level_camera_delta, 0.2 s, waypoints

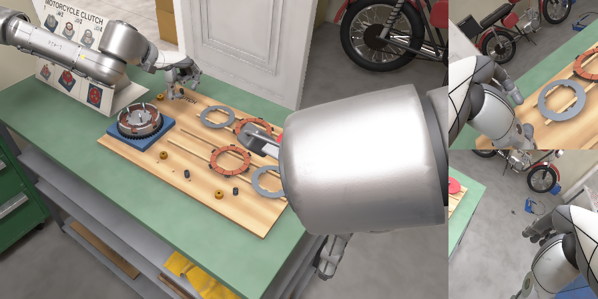R 145 356 220, 0 100 0, 76 0 65, 104, tips 9 -10 133, 25 112 135, 7 113 135, -11 113 131. L -111 561 778, 17 99 0, -73 13 -67, 18, tips 16 -27 122, 18 -74 124, 7 -47 80, -11 -44 71. Camera 659, -1 71 71, 100 2 0

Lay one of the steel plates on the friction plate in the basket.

R500500500500500500500 L549509512497490504501t500500500m500501500r500500500
